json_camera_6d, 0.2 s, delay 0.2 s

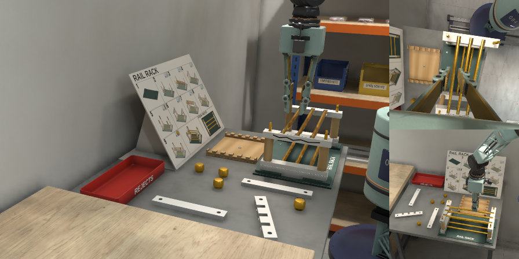R 312 -74 1343, -3 95 31, 92 15 -36, 26. Base. Camera 1316, 3 -95 -32
{"arm": {"position": [0.312, -0.074, 1.343], "rotation": [0.388, -0.275, 0.879, 0.921, 0.146, -0.361], "gripper": 0.026}, "base": [0.000, 0.000, 0.000]}

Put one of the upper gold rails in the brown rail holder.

{"arm": {"position": [0.312, -0.070, 1.345], "rotation": [0.382, -0.289, 0.878, 0.924, 0.146, -0.354], "gripper": 0.026}, "base": [0.000, 0.000, 0.000]}
